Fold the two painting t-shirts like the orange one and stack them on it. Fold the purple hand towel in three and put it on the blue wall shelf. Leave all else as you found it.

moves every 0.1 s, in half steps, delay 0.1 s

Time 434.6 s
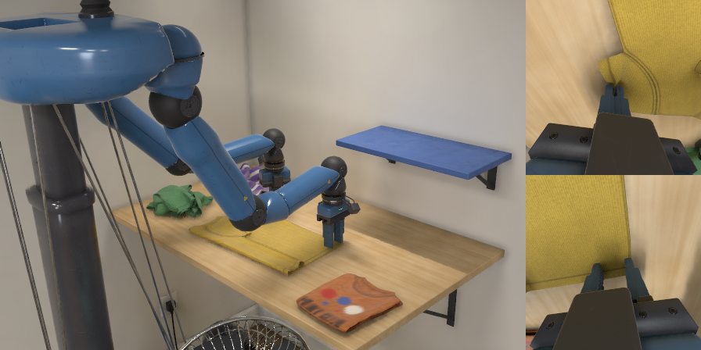C520 R543700649500600500571500571036e482648597 L502694712500600500404500473004e430638676

R498506500
hold
hold
R500504500500500500494
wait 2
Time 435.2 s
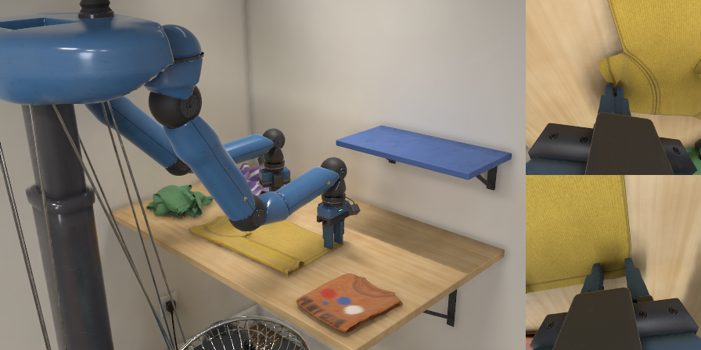C520 R543700649500600500571500571036e482648597 L502694712500600500404500473004e430638676

hold
hold
hold
R500506500500500500496
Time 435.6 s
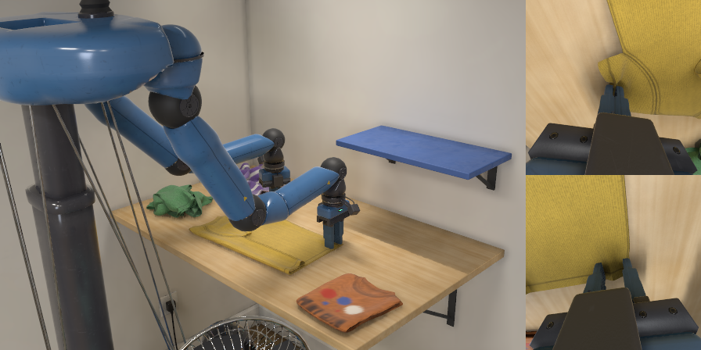C520 R543700649500600500571500571030e482648597 L502694712500600500404500473004e430638676

hold
hold
R498506498502500502495
hold
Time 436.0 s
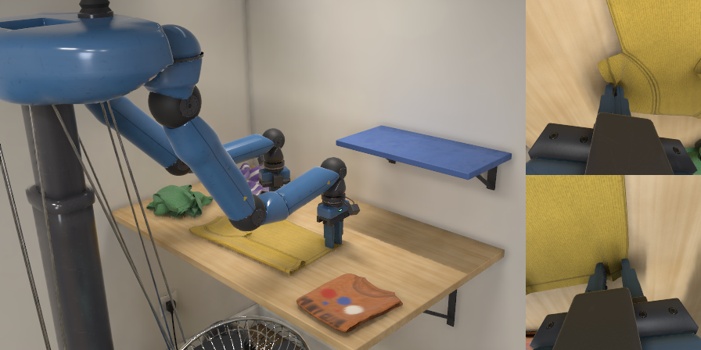C520 R543700649500600500571500571022e482648597 L502694712500600500404500473004e430638676

R500506500500500500500
hold
R500506500500500500495
hold
